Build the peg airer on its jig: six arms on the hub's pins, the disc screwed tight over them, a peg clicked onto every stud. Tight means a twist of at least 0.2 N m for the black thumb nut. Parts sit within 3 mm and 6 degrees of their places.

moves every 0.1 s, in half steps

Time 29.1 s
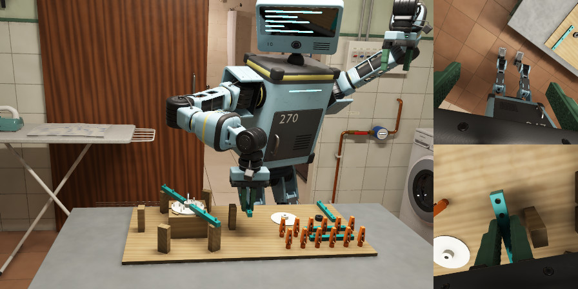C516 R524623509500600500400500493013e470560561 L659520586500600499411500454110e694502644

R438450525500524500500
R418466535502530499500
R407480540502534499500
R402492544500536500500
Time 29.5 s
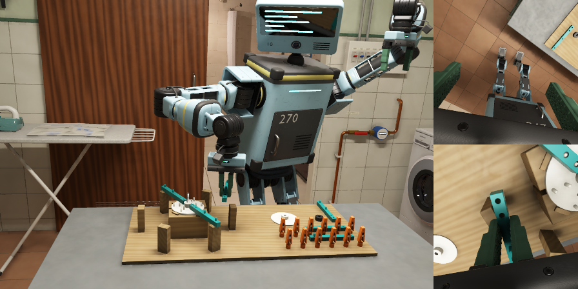C516 R506616517501600500401500517013e459554573 L659520586500600499411500454110e694502644

R404500543501536502500
R415504538501532502500
R429508530500526500500
R450510520500518500500e481492538
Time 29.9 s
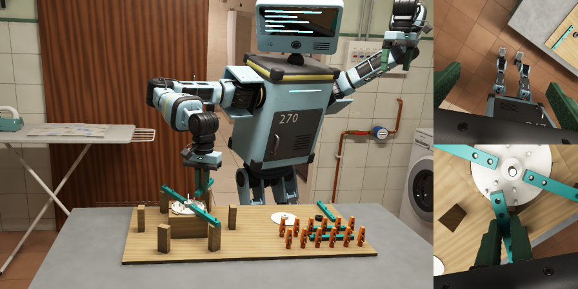C516 R489617524500600500407500538013e450549588 L659520586500600499411500454110e694502644

R470510512502512499500
R487506504
hold
hold
hold
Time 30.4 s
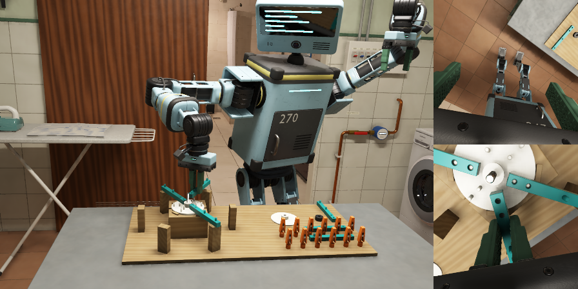C516 R486618525500600501409500541013e449549591 L659520586501600499411500454110e694502644

R502504501
R502510499
R500512500
R500514500
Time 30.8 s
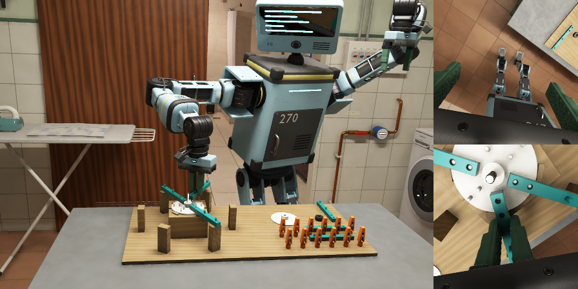C516 R486620525500600501409500541013e449549590 L659520586501600499411500454110e694502644

R500514500
R500514500
R500512500
R500508500
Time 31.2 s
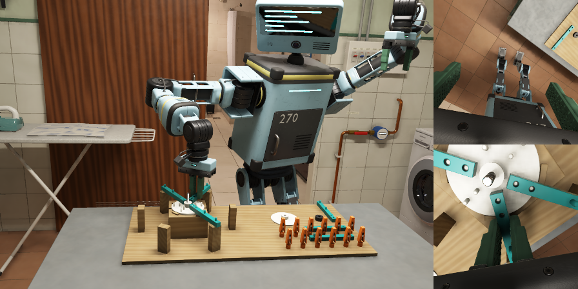C516 R486623525500600501409500541013e449549590 L659520586501600499411500454110e694502644

R500504500
hold
hold
R500500500500500500515
hold
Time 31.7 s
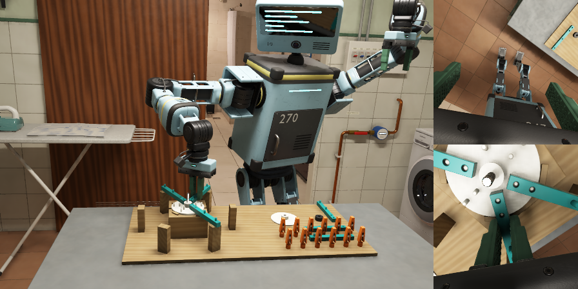C516 R486623525500600500409500541017e449549590 L659520586501600499411500454110e694502644

hold
hold
hold
hold
R500484500
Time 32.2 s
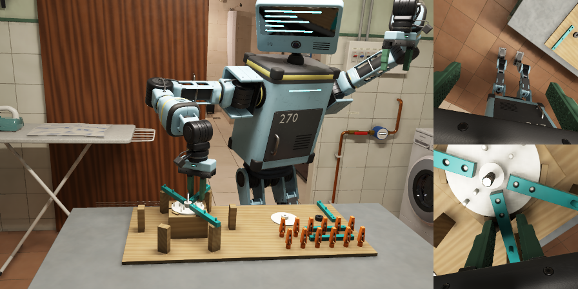C516 R486623526500600501409500541028e449549590 L659520586501600499411500454110e694502644

R502468499
R511464501
R522468504500498500500
R543478507500494500500
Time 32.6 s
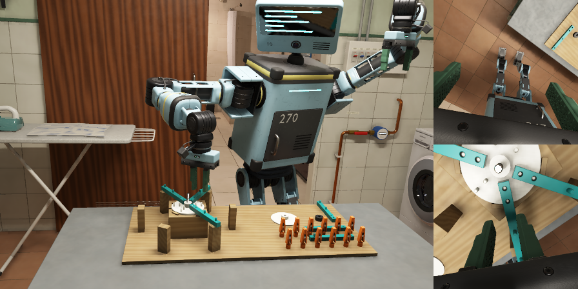C516 R490616526500600500408500540028e449548590 L659520586501600499411500454110e694502644

R567486509500490500500
R586494512500488500500
R599500514500486500500
R606506515500486500500
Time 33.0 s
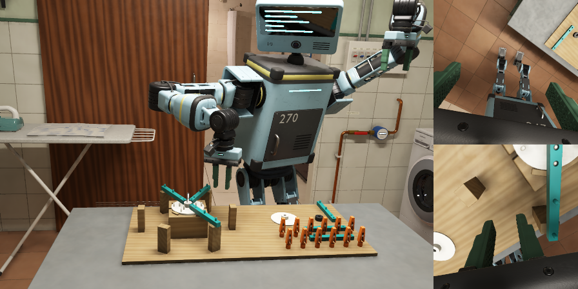C516 R509615528500600500405500531028e453551583 L659520586501600499411500454110e694502644

R608510514500486500500
R606514515500486500500
R608516514500486500500
R608520514500486500500e561526434
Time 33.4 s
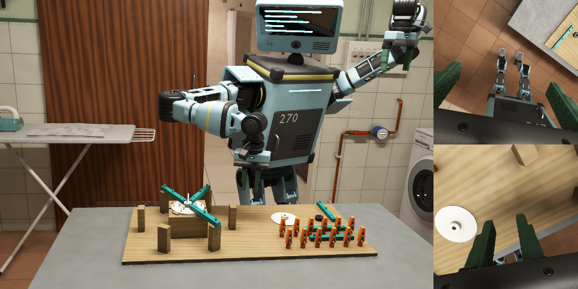C516 R533618531500600500402500521028e463557568 L659520586501600499411500454110e694502644

R606522515500486500500e567524436
R606522515500486500500e574524438
R606522516502486499500
R608522514499486498500
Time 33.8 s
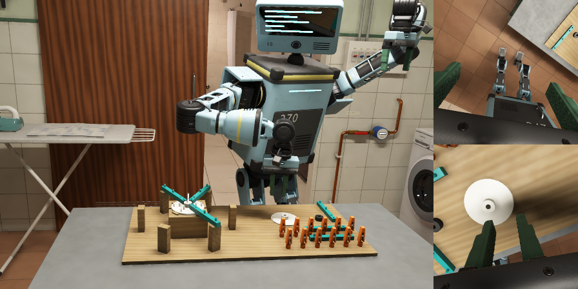C516 R559624535500600500400500509028e484564552 L659520586501600499411500454110e694502644

R606524515499486498500
R606524515500486500500
R608524516500486500500
R606522515499486498500e598518473
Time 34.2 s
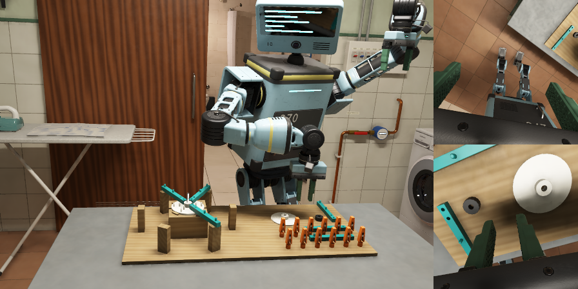C516 R579629538499600501400499500028e501569545 L659520586501600499411500454110e694502644

R601520514499486498500
R591518512499488498500
R578518512500490500500
R554514506
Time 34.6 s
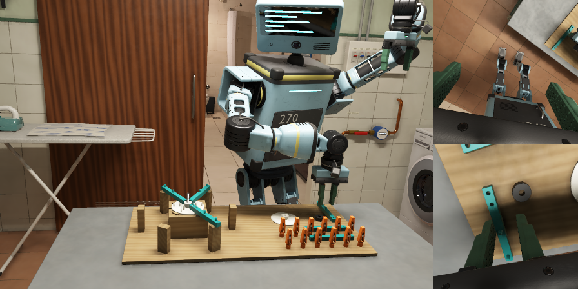C516 R598633540499600501400499491028e520572542 L659520586501600499411500454110e694502644

R530510504499496498500
R513506503
hold
hold
hold
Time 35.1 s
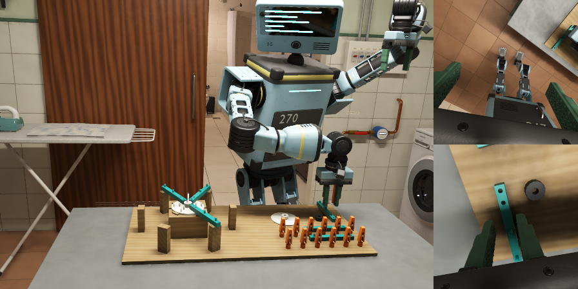C516 R601634540500600500401500490028e524573543 L659520586501600499411500454110e694502644

R500512500
R498526501
R498534501
R500532500
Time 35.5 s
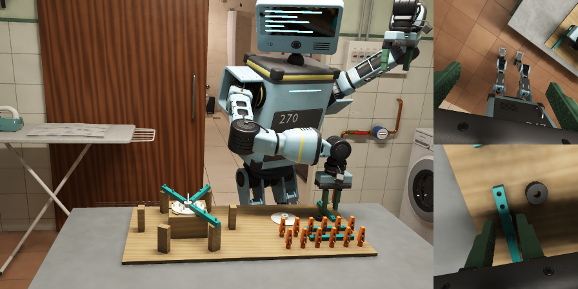C516 R600638540500600500401500490028e524576543 L659520586501600499411500454110e694502644

R502526499
R502520499
R500514500
R500508500
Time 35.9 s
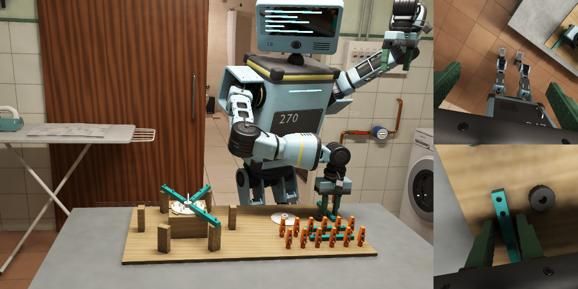C516 R600643540500600500401500490028e524578544 L659520586501600499411500454110e694502644

hold
hold
R498500501500500500472
hold
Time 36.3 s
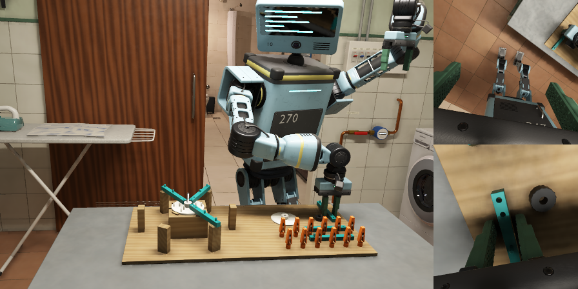C516 R600643540500600500401500490019e524578544 L659520586501600499411500454110e694502644

hold
hold
hold
hold
R498484499500502500500
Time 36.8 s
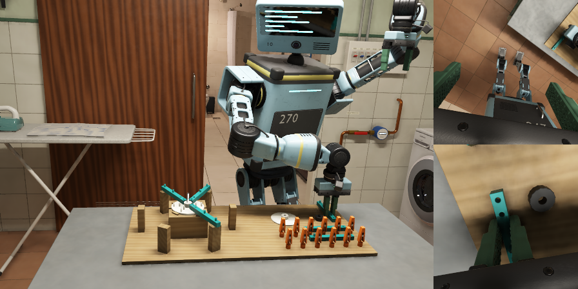C516 R600643540500600501400500490013e524578544 L659520586501600499411500454110e694502644

R493468498500504500500
R478462494500510500500
R458464489500518500500
R435466483500528500500
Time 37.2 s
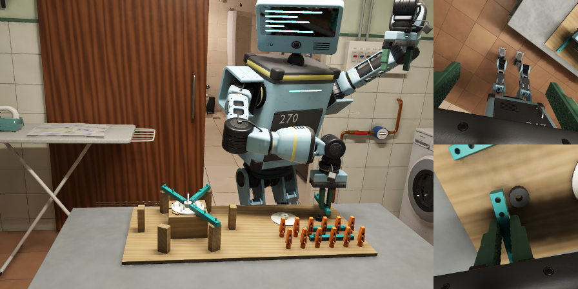C516 R594635539501600500400501500013e518575543 L659520586500600499411500454110e694502644

R418468479501534502500
R404470475501540502500e410472512
R397470472500544500500e405470518
R397472472502546499500e406474526
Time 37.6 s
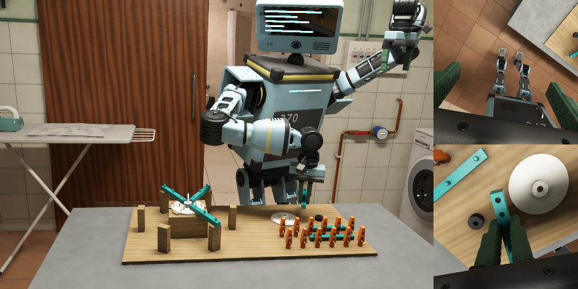C516 R573628533500600500405501531013e499569546 L659520586500600499411500454110e694502644

R395474473502544501500e411476533
R395472473501544502500
R395476473501544502500
R395480473500544500500
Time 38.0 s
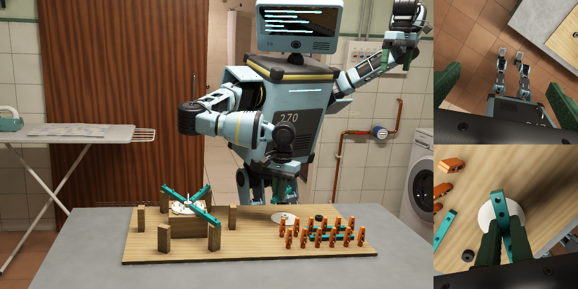C516 R550623527500600500421500561013e481564554 L659520586500600499411500454110e694502644

R397478472500544500500
R395480473500546500500
R397482472500546500500
R398486474501544502500
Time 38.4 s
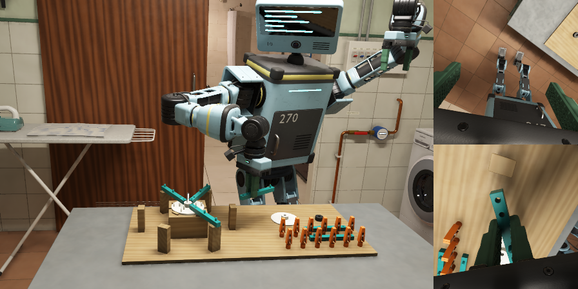C516 R527618522500600500446500584013e466559565 L659520586500600499411500454110e694502644

R397488472501544502500
R396492470500544500500
R399496472500542500500
R413500478500536500500
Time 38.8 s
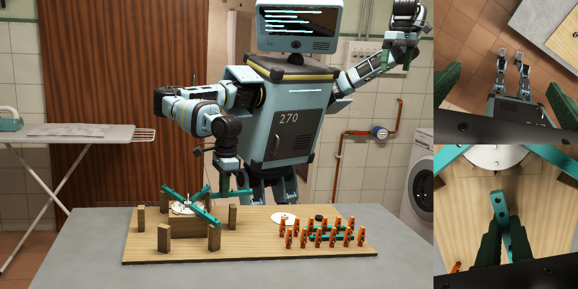C516 R505617516500600500475500597013e458554574 L659520586500600499411500454110e694502644

R428502480500532500500
R451504487501522502500
R471506491499512502500
R486504495498506501500
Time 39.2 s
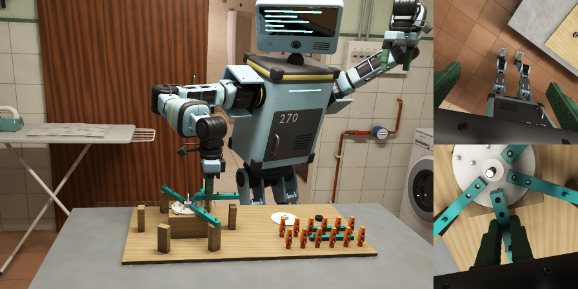C516 R495618513499600500489500599013e455553578 L659520586500600499411500454110e694502644

R496502499
hold
hold
R500504500
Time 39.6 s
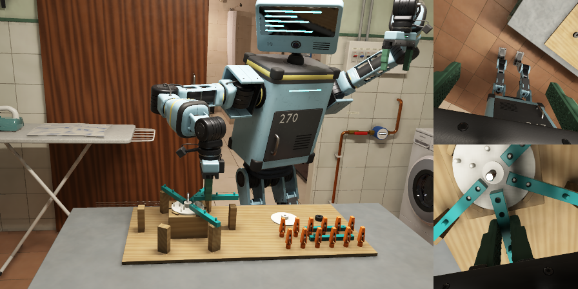C516 R495618513500600500490500599013e455553578 L659520586501600499411500454110e694502644

R500510500
R500514500
R500514500
R500514500
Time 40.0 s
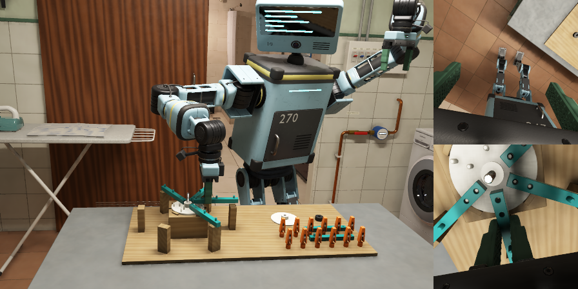C516 R495621513500600500490500599013e455553578 L659520586501600499411500454110e694502644

R500514500
R500512500
R500510500
hold
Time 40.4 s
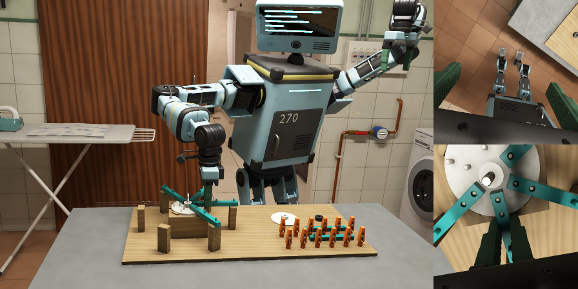C516 R495623513500600500490500599013e456554578 L659520586501600499411500454110e694502644

hold
R500500500500500500515
hold
hold
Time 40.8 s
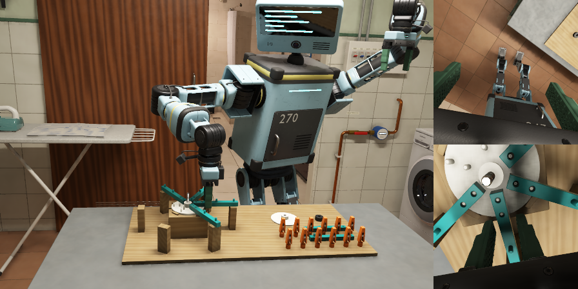C516 R495624513500600500490500599028e456554578 L659520586501600499411500454110e694502644

hold
R500500500
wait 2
R508482498
R520464497
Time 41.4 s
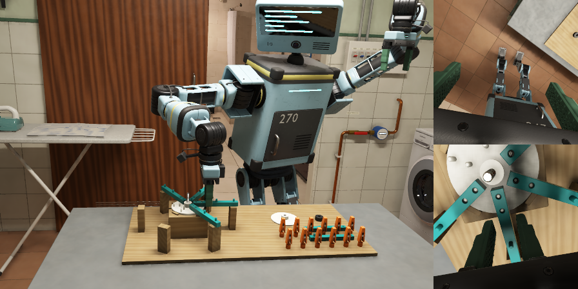C516 R496621513500600500490500599028e456553577 L659520586501600499411500454110e694502644

R538456496
R555458495
R575466492
R590476488e543512447
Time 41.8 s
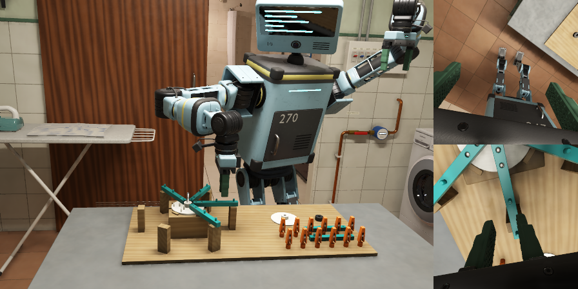C516 R510613512500600500490500599028e460555572 L659520586501600499411500454110e694502644

R602488486e551512443
R606494485
R606504487
R606508487
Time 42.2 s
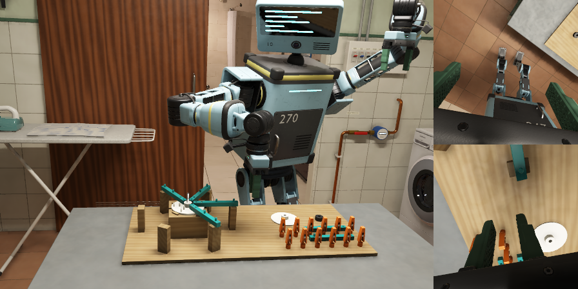C516 R533612508500600500490500599028e472558559 L659520586501600499411500454110e694502644

R607514489
R606518487
R606522487
R606524487
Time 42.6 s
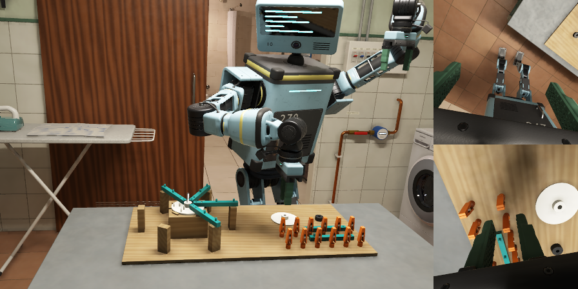C516 R556616506499600500490500599028e490563549 L659520586501600499411500454110e694502644

R605524488
R606524487e596510472
R603524488e596506478
R596522488
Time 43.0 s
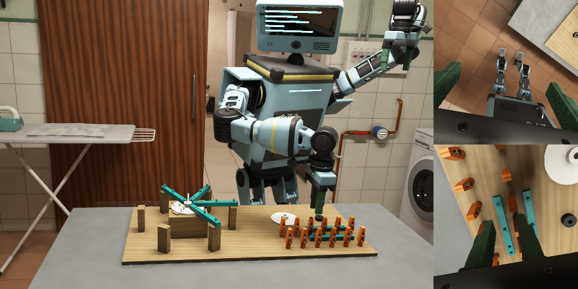C516 R579622503499600500490500599028e511566542 L659520586501600499411500454110e694502644

R580522490
R564518493
R542516495
R526512497
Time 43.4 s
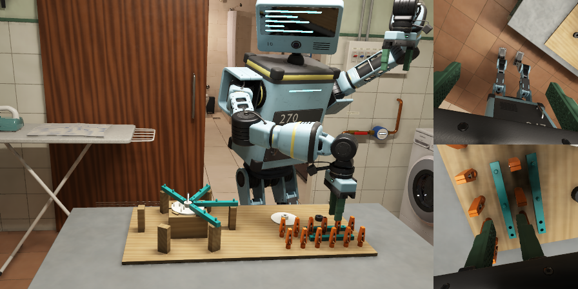C516 R591626501499600500490500599028e525568541 L659520586501600499411500454110e694502644

hold
R502502499
hold
hold
R500514500
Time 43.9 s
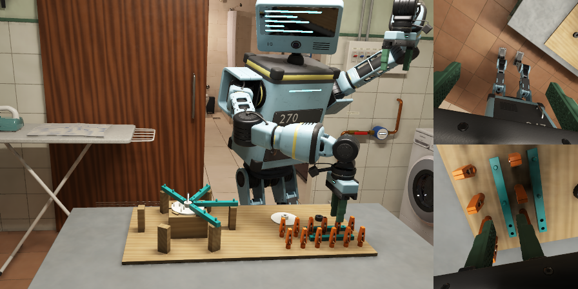C516 R592626501500600500490500599028e527568541 L659520586501600499411500454110e694502644

R498530499
R498542499
R500544500
R500542500
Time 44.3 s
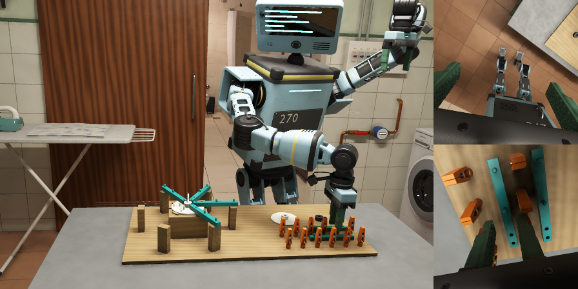C516 R592634501500600500490500599028e527572542 L659520586501600499411500454110e694502644

R500538500
R500532500
R500524500
R500518500
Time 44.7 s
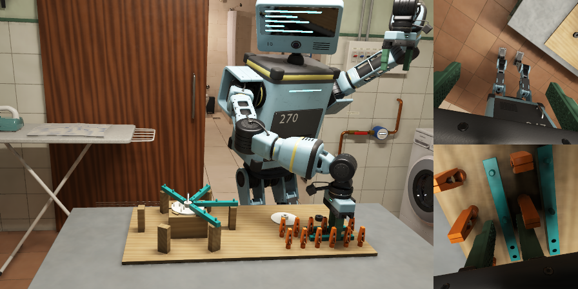C516 R591641501499600500490500599028e528575543 L659520586501600499411500454110e694502644

R500514500
R500508500
R500504500
hold
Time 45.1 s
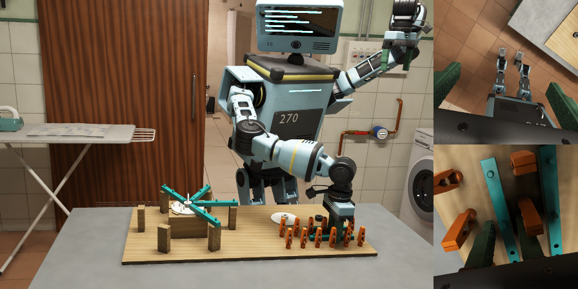C516 R592643501500600500490500599028e529576543 L659520586501600499411500454110e694502644

R500500500500500500472
hold
hold
hold
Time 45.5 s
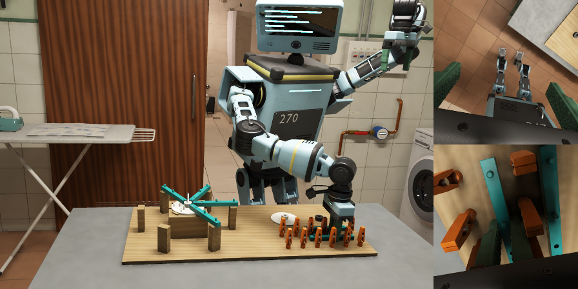C516 R592643501500600500490500599013e529576543 L659520586501600499411500454110e694502644

hold
hold
R500482500
R500464500
R500444500
